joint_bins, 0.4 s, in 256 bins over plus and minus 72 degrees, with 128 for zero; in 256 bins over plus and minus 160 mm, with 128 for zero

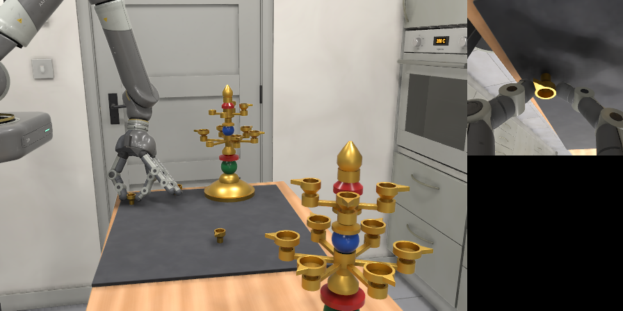R joints -30 34 -1 130 -39 41 59, 380 84 41, -10 -38 -92, 97 -24 0, 23, tips 0 -24 176, 30 125 157, 0 23 178, -30 125 157. Torso joints 841. Base. Camera 616 -1077 438, 4 97 -25, 100 -5 -2

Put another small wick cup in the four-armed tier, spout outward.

128 127 128 128 128 129 127 10 128 131 126 128 124 132 128 121 125 128 124 131 128 128 128 128
